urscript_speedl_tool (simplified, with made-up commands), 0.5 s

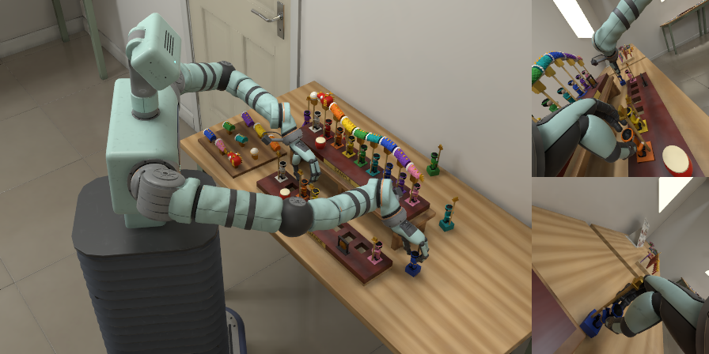R 370 1305 1139, 13 99 -3, 71 -11 -70, 19, tips 13 24 104, 20 56 106, 5 55 105. L 92 1286 1420, -3 95 -30, -86 13 50, 27, tips 13 -20 104, 20 -61 105, 6 -59 105. Base. Camera 1381, -1 67 74, 100 2 0

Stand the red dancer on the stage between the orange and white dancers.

right: speedl(in_tool([0.000, 0.000, -0.002, 0.00, 0.00, 0.00]), a=5)
right: rq_move(251)
right: set_thumb([0.002, 0.010, -0.004])
right: set_index([-0.001, -0.008, -0.002])
right: set_middle([0.000, -0.009, -0.003])
left: speedl(in_tool([-0.010, 0.000, -0.221, 0.01, 0.01, -0.09]), a=5)
left: rq_move(130)
left: set_thumb([0.000, 0.000, 0.000])
left: set_index([0.000, 0.000, 0.000])
left: set_middle([0.000, -0.002, 0.000])
set_base([0.000, 0.000, 0.000])
